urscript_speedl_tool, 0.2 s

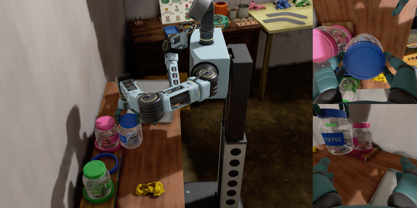R -129 1178 1528, -82 18 -55, -56 0 83, 112, tips 19 -81 121, 19 81 121, -19 80 122, -19 -82 121. L -195 1058 1341, 0 100 0, 100 0 -8, 82, tips 19 48 131, 19 -50 132, -19 -52 131, -19 48 132. Base. Camera 1272, -3 59 81, 100 6 0

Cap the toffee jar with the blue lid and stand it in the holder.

speedl(in_tool([0.000, 0.000, 0.000, 0.00, 0.00, 0.00]), a=5) # right
rq_move(0) # right
set_thumb([0.000, 0.000, 0.000]) # right
set_index([0.000, 0.000, 0.000]) # right
set_middle([0.000, 0.000, 0.000]) # right
set_ring([0.000, 0.000, 0.000]) # right
speedl(in_tool([-0.196, -0.082, 0.000, -0.02, 0.00, -0.91]), a=5) # left
rq_move(100) # left
set_thumb([0.000, 0.000, 0.000]) # left
set_index([0.000, 0.000, 0.000]) # left
set_middle([0.000, 0.000, 0.000]) # left
set_ring([0.000, 0.000, 0.000]) # left
set_base([0.000, 0.000, 0.00])
